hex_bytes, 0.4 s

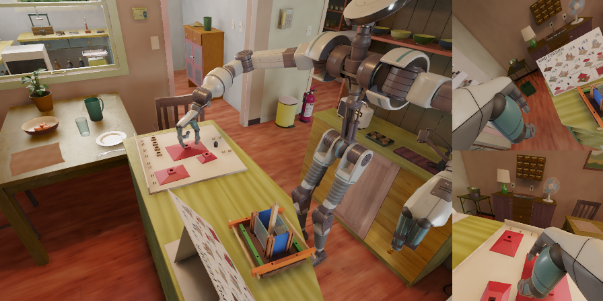R -174 734 1140, 17 92 -37, -91 0 -42, 31, tips 22 22 153, 22 92 155, 8 54 93. L 406 474 365, -1 100 0, 77 0 63, 15, tips 21 -33 153, 23 -83 155, 8 -54 93. Base. Camera 822, 1 56 83, 100 -2 0

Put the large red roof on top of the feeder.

54580A7638048877EAC077FF85780780080E80280180080B800800800800800800E09800800800800800800800800800800800800
